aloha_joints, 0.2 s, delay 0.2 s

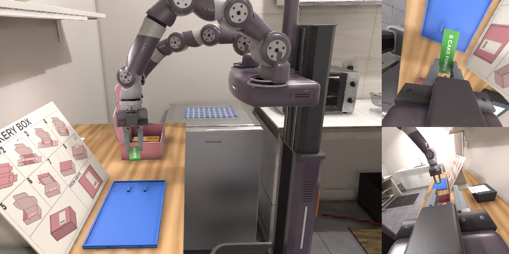R joints 19 78 11 45 -102 -103 45, 574 -144 1149, 3 100 1, 100 -3 0, 39. L joints 6 48 15 87 -14 31 106, 499 264 1014, -2 13 -99, 98 18 1, 30. Torso joints 885. Base. Camera 329 1149 1378, -1 -95 -32, -100 2 -1
[0.108, 0.843, 0.263, 1.510, -0.251, 0.539, 1.859, 0.32, 0.340, 1.355, 0.188, 0.791, -1.782, -1.796, 0.779, 0.41, 0.885, 0.000, 0.000, 0.000]

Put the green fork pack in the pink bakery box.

[-0.134, 0.792, 0.292, 1.554, -0.230, 0.541, 2.003, 0.22, 0.340, 1.354, 0.188, 0.792, -1.782, -1.795, 0.779, 0.41, 0.885, 0.000, 0.000, 0.000]
